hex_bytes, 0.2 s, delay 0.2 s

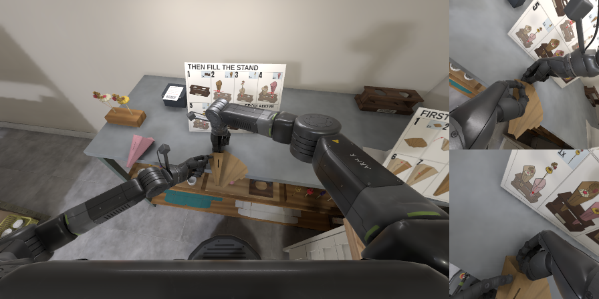R -37 607 423, -7 84 -53, 10 53 84, 0, tips 14 41 122, 24 47 123, 5 49 123, -10 42 60, -22 40 54. L -46 562 326, 97 24 8, 20 -56 -80, 0, tips 33 -78 95, 29 -111 121, 5 -40 64, -9 -37 59, -22 -38 55. Base. Head 0 54. Camera 620, 0 81 59, 100 0 0

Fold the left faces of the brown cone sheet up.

800800800800800800FF98008008008008008008008008008008008008008008007A07F175B800800800FFF800800800800800800800800800800800800800800800800800800800800
